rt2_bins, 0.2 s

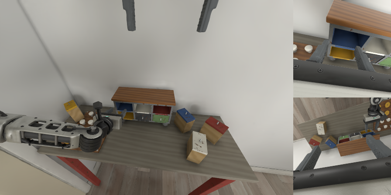R 341 16 526, 0 0 -100, 0 100 0, 110. L 459 217 159, 94 2 -35, 2 -100 1, 62. Base. Camera 125 14 531, 78 12 -62, 16 -99 0

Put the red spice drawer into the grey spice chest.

0 128 128 128 128 128 128 0 128 169 144 128 145 128 110 128 128 128
